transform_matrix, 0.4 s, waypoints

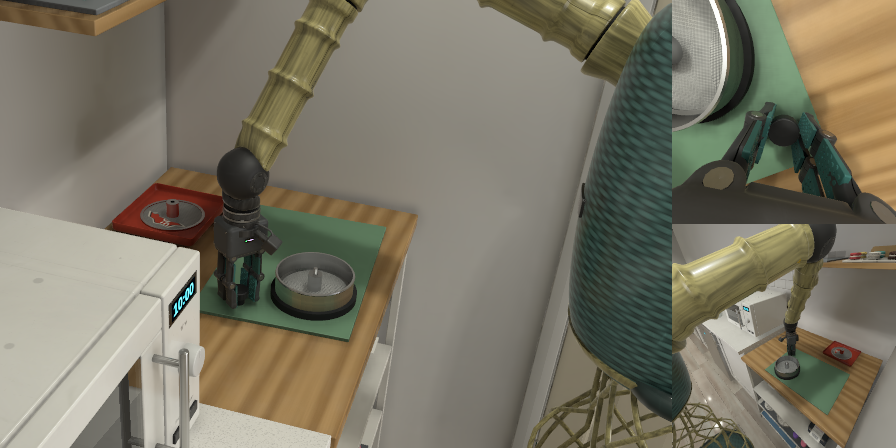R 729 -79 35, 0 1 -100, 62 78 1, 33. Base. Camera 311 1070 860, 19 -85 -48, -96 -26 8
matrix: -0.784 0.621 0.003 0.729 0.621 0.784 0.005 -0.079 0.001 0.006 -1.000 0.035; gripper: 0.033
base: 0.000 0.000 0.000

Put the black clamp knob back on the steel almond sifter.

matrix: -0.783 0.622 0.005 0.729 0.622 0.783 0.004 -0.079 -0.001 0.006 -1.000 0.046; gripper: 0.000
